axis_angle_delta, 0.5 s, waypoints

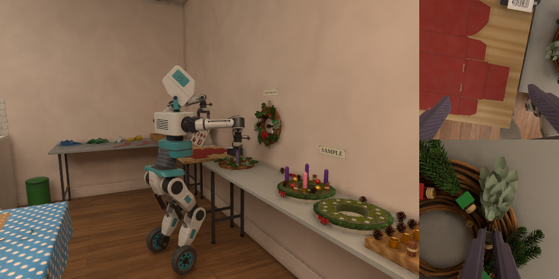R 447 -283 52, -1 0 -100, -86 -51 1, 13. L 482 195 316, 0 0 -100, 0 -100 0, 128. Base. Camera -1055 -1729 535, 64 76 -14, 77 -64 -2

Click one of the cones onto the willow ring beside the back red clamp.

right position: 1.9 -6.0 5.5; rotation: -0.25 -0.60 0.76 9.9; gripper: 2.7
left position: 0.2 0.0 0.0; rotation: 0.18 0.97 -0.19 0.1
base: 0.0 0.0 0.0
